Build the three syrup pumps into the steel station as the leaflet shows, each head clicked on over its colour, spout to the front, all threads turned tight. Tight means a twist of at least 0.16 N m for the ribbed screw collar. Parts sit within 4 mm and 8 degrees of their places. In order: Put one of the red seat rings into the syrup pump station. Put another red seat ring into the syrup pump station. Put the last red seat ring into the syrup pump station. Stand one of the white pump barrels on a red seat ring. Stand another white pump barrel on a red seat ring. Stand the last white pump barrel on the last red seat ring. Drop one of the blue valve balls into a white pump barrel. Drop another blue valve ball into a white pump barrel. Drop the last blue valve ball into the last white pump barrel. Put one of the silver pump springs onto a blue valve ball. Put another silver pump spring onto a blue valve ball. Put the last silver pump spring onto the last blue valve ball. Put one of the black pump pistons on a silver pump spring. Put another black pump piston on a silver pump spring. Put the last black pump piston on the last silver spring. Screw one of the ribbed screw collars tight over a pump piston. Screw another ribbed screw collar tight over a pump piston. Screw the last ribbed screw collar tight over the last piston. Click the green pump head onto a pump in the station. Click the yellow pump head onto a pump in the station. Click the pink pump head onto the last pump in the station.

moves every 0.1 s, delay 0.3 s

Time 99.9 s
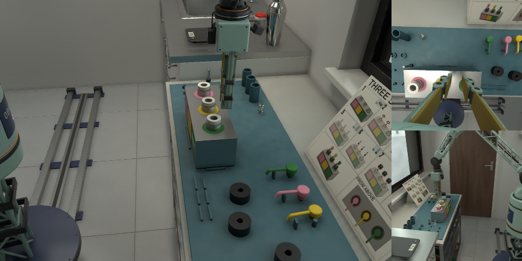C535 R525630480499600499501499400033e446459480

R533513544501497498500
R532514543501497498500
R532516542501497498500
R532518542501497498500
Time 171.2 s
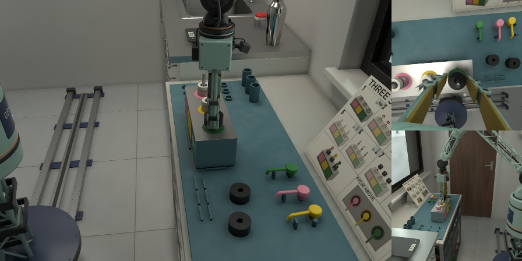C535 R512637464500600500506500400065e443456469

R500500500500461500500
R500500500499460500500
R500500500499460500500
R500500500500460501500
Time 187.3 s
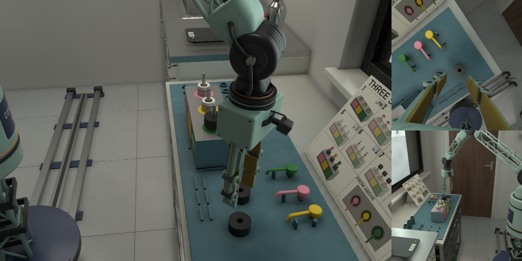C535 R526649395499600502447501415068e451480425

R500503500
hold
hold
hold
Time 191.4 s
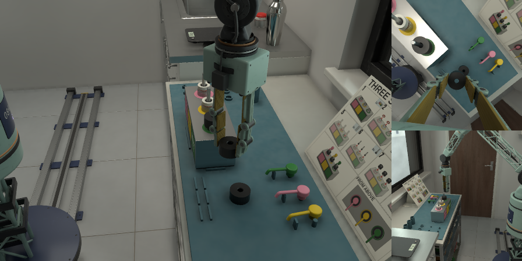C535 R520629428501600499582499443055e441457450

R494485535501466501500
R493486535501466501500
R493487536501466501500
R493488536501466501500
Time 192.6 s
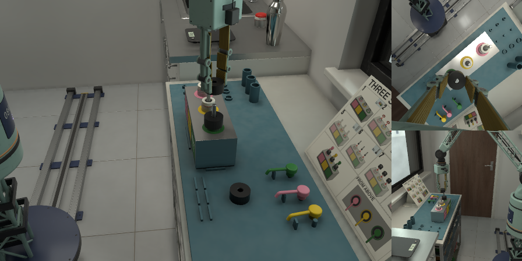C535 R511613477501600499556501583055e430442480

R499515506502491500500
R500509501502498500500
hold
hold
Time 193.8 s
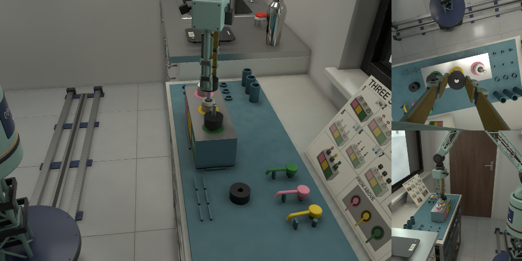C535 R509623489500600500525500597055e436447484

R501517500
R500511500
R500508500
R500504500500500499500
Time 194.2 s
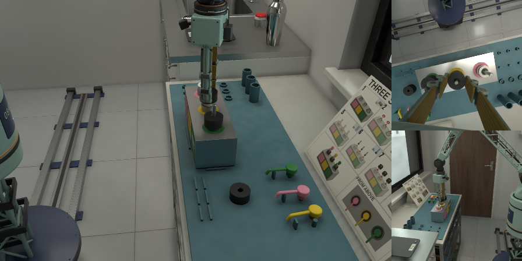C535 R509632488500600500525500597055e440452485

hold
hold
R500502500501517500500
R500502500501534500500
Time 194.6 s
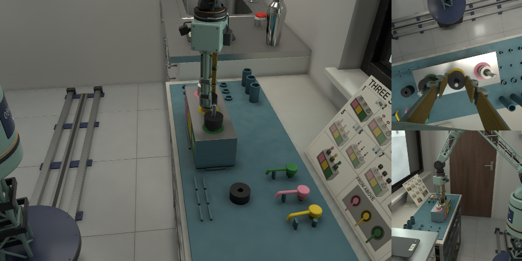C535 R509635488501600500525500597055e441453485

R500502500501540500500
R500502500501540500500
R500502500501539500500
R500502500501540499500
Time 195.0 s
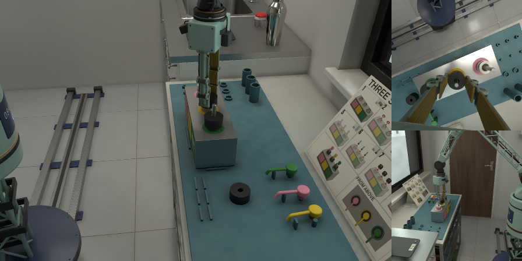C535 R509635489501600500554500584055e441453485

R500502500501540499500
R500502500501540499500
R500502499501540499500
R500502499501540499500
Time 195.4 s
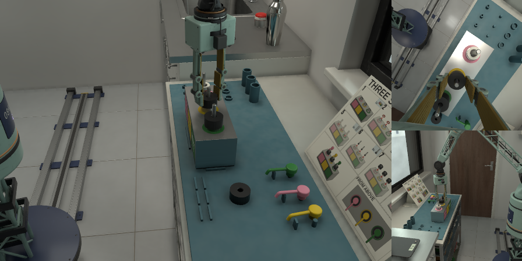C535 R509635489500600499592500538055e441453485

R500502500501540499500
R500502500500540499500
R500502500500540499500
R500502500500540499500
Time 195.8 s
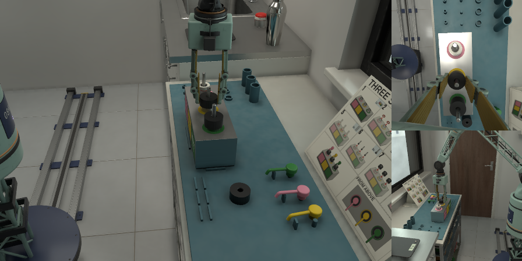C535 R509635489500600501598500479055e441453484

R500502500500540500500
R500502500500540500500
R500502500500540500500
R500502500500540500500
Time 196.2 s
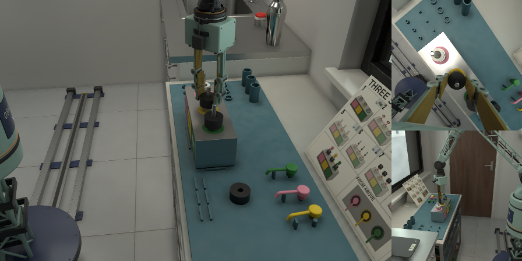C535 R509635489501600500568500427055e441453485

R499502500500540500500
R499502500501540500500
R499502500501540500500
R499502500501540500500
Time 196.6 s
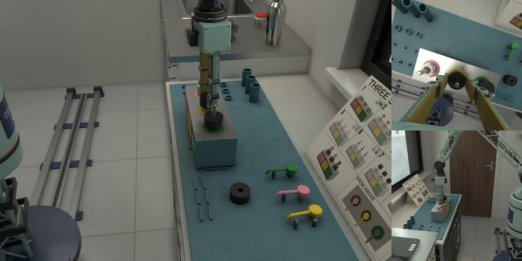C535 R509635488501600500515500401055e441453485

R500502500501540500500
R499502500501540500500
R500502500501540500500
R500502500501540500500
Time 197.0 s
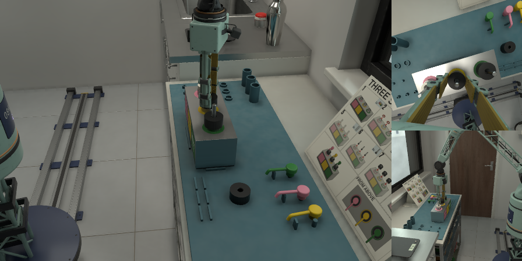C535 R509635488501600500455500410055e441453485

R500502500501540499500
R500502500501540499500
R500502500501540499500
R500502500501540499500
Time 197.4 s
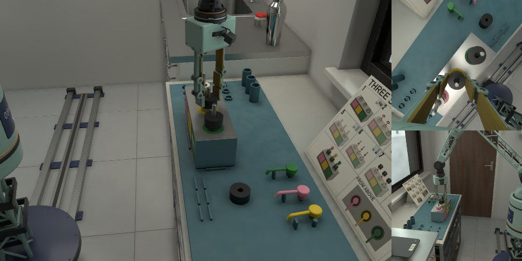C535 R509635488500600499412500452055e442454485

R500502500501540499500
R500502500501540499500
R500502500500540499500
R500502500500540499500
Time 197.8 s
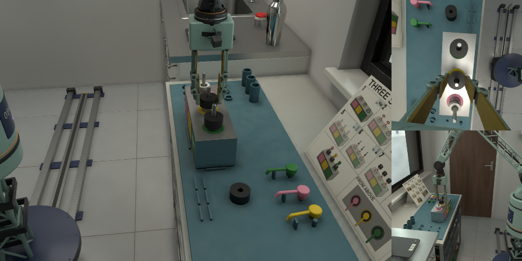C535 R509635488500600500401500510055e442454485

R500502500500540499500
R500502500500540499500
R500502500500540499500
R500502500500534499500
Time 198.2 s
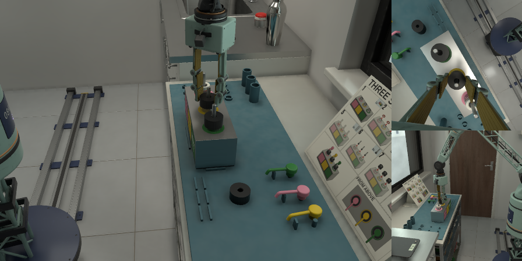C535 R509635488500600500424500565055e442454484

R500502500500518500500
R500502500500505500500
hold
hold
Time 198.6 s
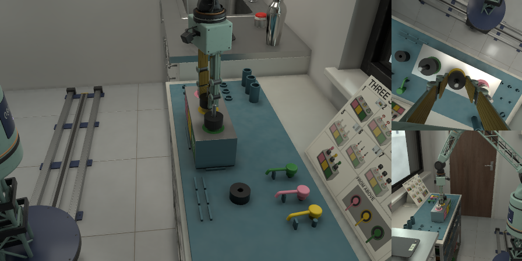C535 R509635488501600500467500594055e442453485

R500500500
hold
hold
hold
R500500500500500500510
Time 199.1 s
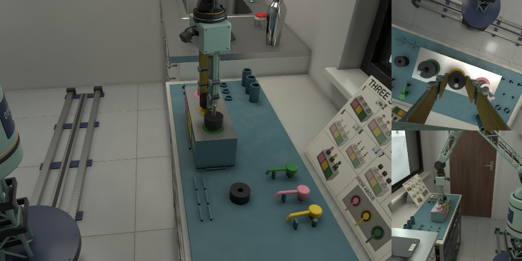C535 R509635488501600500468500595055e441453485

hold
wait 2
R500500500500496500500
R500501500500482500500
R500502500500467500500
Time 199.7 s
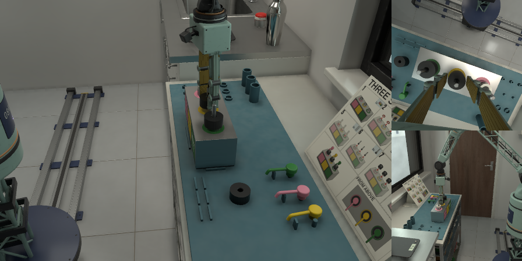C535 R509635488501600500468500595065e441453484

R500502500499460500500
R500500500499459500500
R500500500500460500500
R500500500500460500500
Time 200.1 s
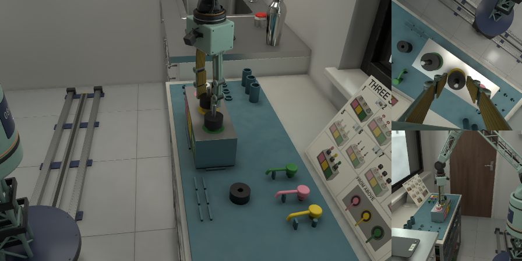C535 R509636488501600500432500573065e442454485

R500500500500460500500
R500500500500460500500
R500500499499460500500
R500500500499460500500
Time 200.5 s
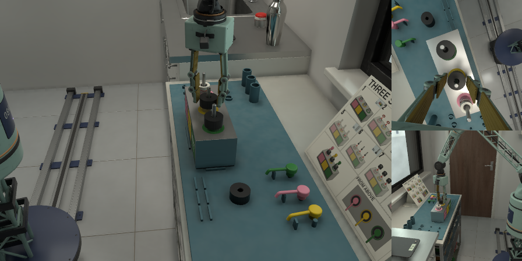C535 R509636489501600500402501520065e442454485

R500500501500460500500
R500500500500460500500
R500500500500461500500
R500500500500461500500
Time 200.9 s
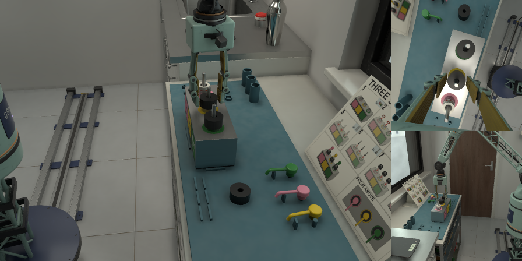C535 R509636489501600500408501460065e442454485

R501500500499460500500
R500500500499460500500
R500500500500460500500
R500500499500460500500
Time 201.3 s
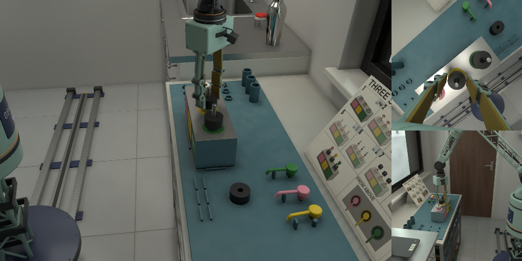C535 R509636488501600500448501414065e442454485

R500500500500460500500
R500500501500460500500
R500500500499460500500
R500500500499460500500
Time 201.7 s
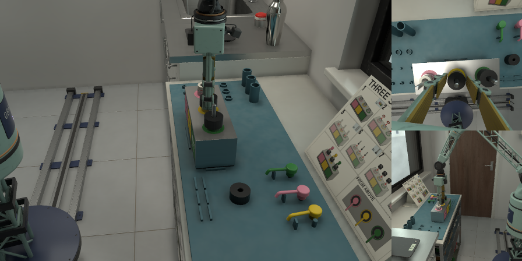C535 R509636488501600500507500400065e442454484

R500500500500460500500
R500500500500460500500
R500500500500460500500
R500500500500460500500
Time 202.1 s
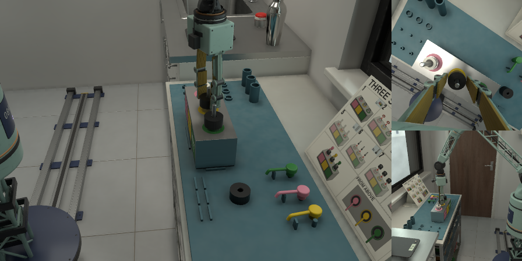C535 R509636489501600500564500423065e442454485

R500500499500461500500
R500500500500460500500
R500499500500460500500
R500500500499460500500
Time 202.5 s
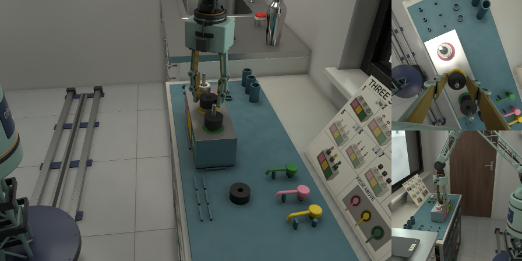C535 R509636488500600500596500474065e442454484

R500500500499467500485
R500500500500483500500
hold
R500500500500500500500
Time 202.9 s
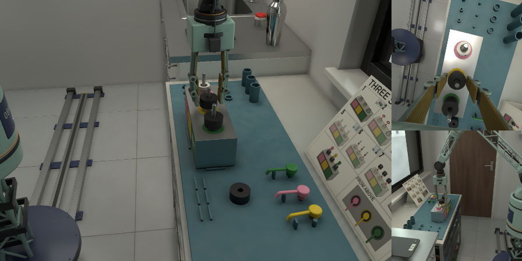C535 R509636488500600500595500531065e442454485

hold
hold
R500500500500507500493
R500501500500522500500
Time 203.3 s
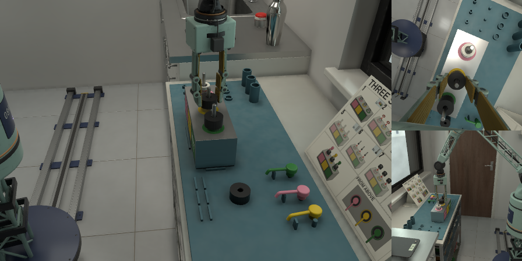C535 R509636488500600500594500535055e442454485

R500501500500535500504
R500501500501540500500
R500501500501541500500
R500501500500540500500
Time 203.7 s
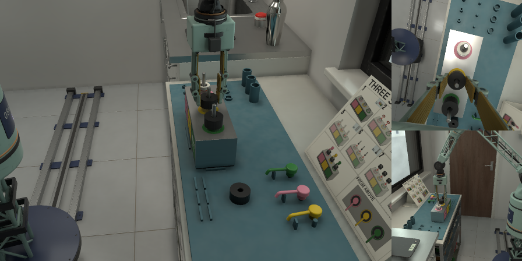C535 R509636488500600500600500506055e442454485

R500501500499540500500
R500501500500540500500
R500501500501540499500
R500501500501540499500
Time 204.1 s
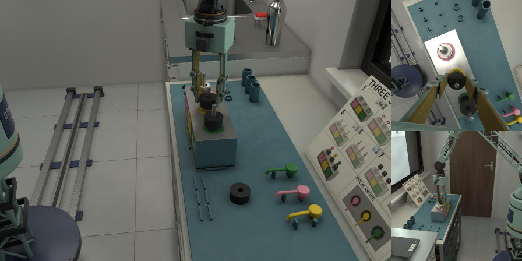C535 R509636488500600499584500446055e442454485

R500501500500540500500
R500501500500540501500
R500501500500540501500
R500501500501540500500
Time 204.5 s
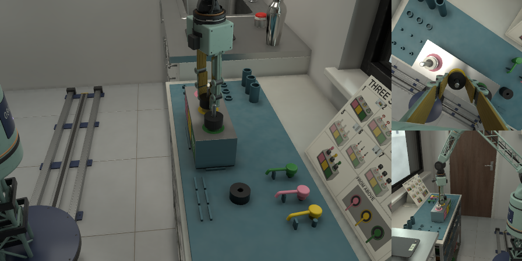C535 R509636488501600500538500407055e442454485

R500501500501540500500
R500501500500540500500
R500500500501540500500
R500500500501540500500
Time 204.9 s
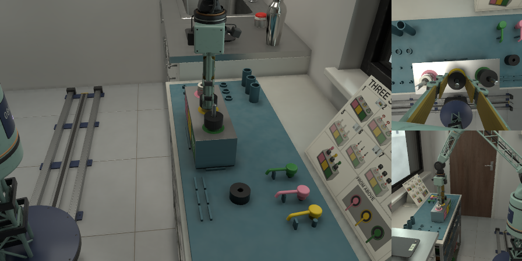C535 R509636488501600500477500403055e442454485

R500500500501540500500
R500500500500540500500
R500500500500540500500
R500500500501540499500
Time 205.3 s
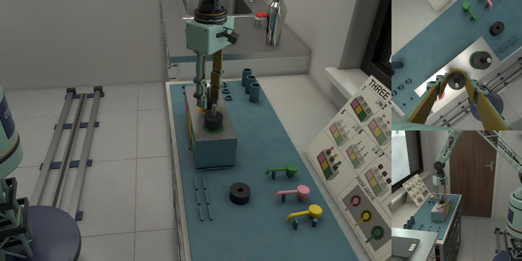C535 R509636488500600500425500434055e442454485

R500500500501540500500
R500500500500540500500
R500500500500540500500
R500500500500540500500
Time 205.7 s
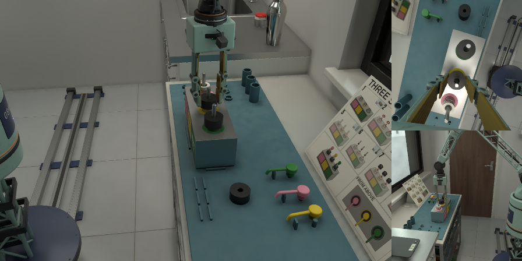C535 R509636488500600500401500489055e442454485

R500500500501540499500
R500500500500540499500
R500500500500540500500
R500500500500540500500
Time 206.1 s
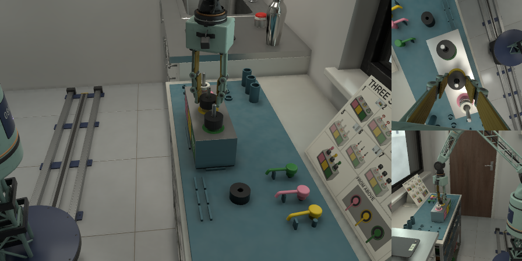C535 R509636488500600500412500548055e442454485

R500500500500540500500
R500500500500531500500
R500500500500515500500
hold
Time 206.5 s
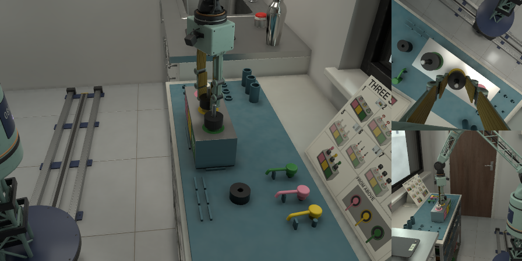C535 R509636488501600500457500590055e442454485

hold
R500500500500499500510
hold
R500500500500500500500
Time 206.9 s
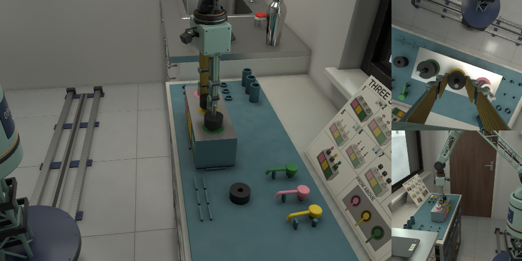C535 R509636488501600500469500595055e442454485

hold
R500500500500497500500
R500500500500483500500
R500500500500468500500
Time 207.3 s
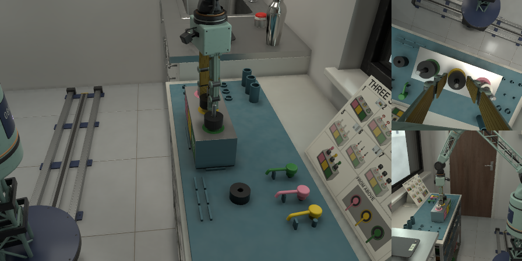C535 R509636488501600500469500595065e442454485

R500500500500461500500
R500500500500459500500
R500500500500459500500
R500500500499460500500
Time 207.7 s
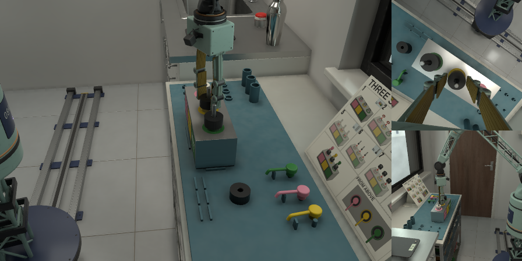C535 R509636488501600500434500575065e442454485

R500500500499461500500
R500500500500460500500
R500500500500460500500
R500500500500460500500
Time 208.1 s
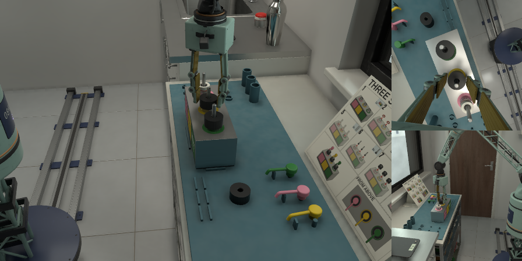C535 R509636489501600500403501522065e442454485

R500500500500460500500
R500500499500460500500
R500500500500460500500
R500500500499460500500
